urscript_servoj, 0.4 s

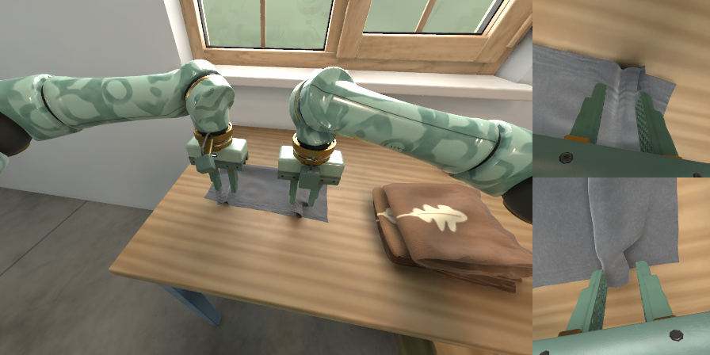R joints 114 13 -81 95 136 -124 -57, 536 -10 828, 0 0 -100, 3 -100 0, 30. L joints 125 41 -95 109 -115 110 -148, 541 170 828, 0 0 -100, 0 100 0, 31. Torso joints 102. Base. Head 12 43. Camera 269 17 1133, 72 15 -68, 20 -98 0
servoj([1.9874, 0.2340, -1.4061, 1.6568, 2.3683, -2.1678, -0.9910]) # right
rq_move(185) # right
servoj([2.1844, 0.7228, -1.6506, 1.9064, -2.0101, 1.9177, -2.5805]) # left
rq_move(184) # left
set_torso([0.102])
set_base([0.000, 0.000, 0.0000])
set_head([0.2013, 0.7520])

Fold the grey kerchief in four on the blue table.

servoj([1.9938, 0.2567, -1.4030, 1.6763, 2.3720, -2.1700, -0.9928]) # right
rq_move(165) # right
servoj([2.1950, 0.7427, -1.6530, 1.9121, -2.0054, 1.9248, -2.5984]) # left
rq_move(163) # left
set_base([0.000, 0.000, 0.0005])
